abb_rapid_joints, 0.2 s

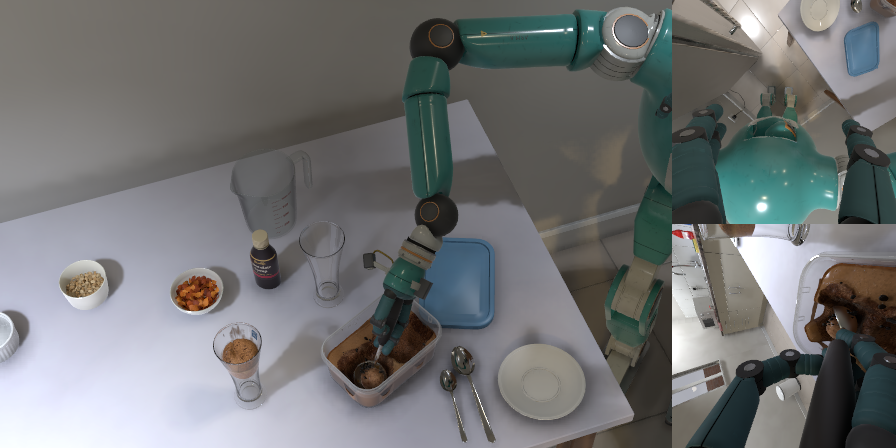R joints 97 86 -93 97 -150 34 86, 689 -415 904, 83 -10 -55, -54 6 -84, 14, tips 0 26 115, 12 64 145, -12 51 147. L joints 156 42 -72 89 -43 105 1, 307 -32 1230, -1 0 -100, 0 -100 0, 126, tips 0 75 145, 12 -74 147, -12 -74 147. Torso joints 414. Camera 1497 54 2443, -51 -33 -79, -47 88 -6
T_ROB_R: MoveAbsJ [96.6,85.8,-92.6,97.1,-150.4,34.2,85.7], vmax, fine, tool0;
T_ROB_R: g_MoveTo 14.0;
T_ROB_R: Set_thumb [0.0,26.2,114.6];
T_ROB_R: Set_index [11.5,63.7,144.5];
T_ROB_R: Set_middle [-11.5,51.0,146.6];
T_ROB_L: MoveAbsJ [155.9,41.6,-72.3,88.6,-43.1,104.6,1.0], vmax, fine, tool0;
T_ROB_L: g_MoveTo 126.1;
T_ROB_L: Set_thumb [0.0,75.1,145.4];
T_ROB_L: Set_index [11.5,-74.1,146.5];
T_ROB_L: Set_middle [-11.5,-74.1,146.5];
Set_torso [414.2];

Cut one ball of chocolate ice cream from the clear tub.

T_ROB_R: MoveAbsJ [85.2,83.9,-80.9,100.4,-162.9,44.1,95.3], vmax, fine, tool0;
T_ROB_R: g_MoveTo 0.0;
T_ROB_R: Set_thumb [0.0,33.0,101.4];
T_ROB_R: Set_index [11.5,46.8,146.7];
T_ROB_R: Set_middle [-11.5,47.4,146.8];
T_ROB_L: MoveAbsJ [155.2,41.7,-72.5,89.0,-43.2,104.1,0.9], vmax, fine, tool0;
Set_torso [417.1];
